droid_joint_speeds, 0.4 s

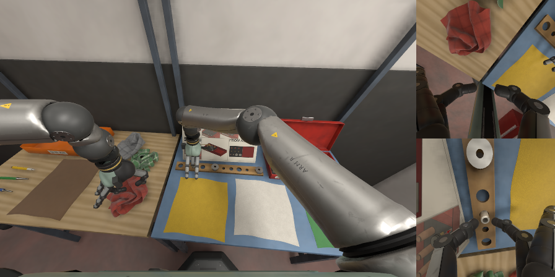R joints 91 -15 -121 48 -69 27 -21, 572 74 49, -10 0 -99, -99 7 10, 22, tips 0 -22 144, 23 101 131, 0 18 145, -23 102 130. L joints 132 58 -129 141 -73 12 -77, 362 275 193, 0 1 -100, 44 -90 -1, 28, tips 0 24 129, 23 -102 129, 0 -22 131, -23 -103 129. Torso joints 791. Base. Head 0 45. Camera 137 3 670, 70 0 -71, 0 -100 0

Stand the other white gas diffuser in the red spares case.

[-0.05, -0.02, -0.03, -0.05, 0.03, 0.00, -0.01, 0.80, 0.000, -0.002, 0.003, 0.000, 0.004, -0.004, 0.000, 0.007, 0.003, 0.000, 0.002, -0.003, 0.00, 0.00, 0.00, 0.00, 0.00, 0.00, 0.00, 0.78, 0.000, 0.000, 0.000, 0.000, 0.000, 0.000, 0.000, 0.000, 0.000, 0.000, 0.000, 0.000, 0.000, 0.000, 0.000, 0.000, 0.00, 0.00]
